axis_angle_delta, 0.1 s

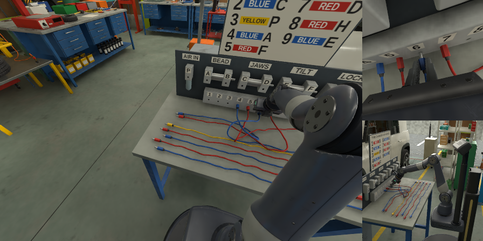R 630 -60 56, 57 0 -82, 0 -100 0, 16. Base. Camera 17 177 531, 66 20 -73, 29 -96 0

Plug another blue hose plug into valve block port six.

position: 1.0 0.0 0.0; rotation: -0.29 -0.88 0.38 0.1; gripper: 0.0
base: 0.0 0.0 0.0
